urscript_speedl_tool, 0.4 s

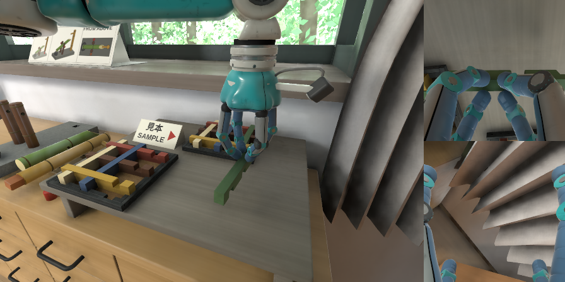R 344 136 200, 5 59 80, 99 4 -9, 126, tips 0 -73 123, 72 0 123, 0 72 123, -72 0 123. L 55 158 289, 1 100 0, 29 0 -96, 15, tips 0 14 122, 15 0 123, 0 -14 123, -14 0 122. Base. Camera 316, 0 44 90, 100 0 0

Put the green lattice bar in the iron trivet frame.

speedl(in_tool([0.000, 0.000, 0.000, 0.00, 0.00, 0.00]), a=5) # right
rq_move(0) # right
set_thumb([0.000, 0.000, 0.000]) # right
set_index([0.000, 0.000, 0.000]) # right
set_middle([0.000, 0.000, 0.000]) # right
set_ring([0.000, 0.000, 0.000]) # right
speedl(in_tool([-0.120, -0.072, -0.002, 0.00, 0.00, -0.09]), a=5) # left
rq_move(255) # left
set_thumb([0.000, 0.000, 0.000]) # left
set_index([0.000, 0.000, 0.000]) # left
set_middle([0.000, 0.000, 0.000]) # left
set_ring([0.000, 0.000, 0.000]) # left
set_base([0.000, 0.000, 0.000])
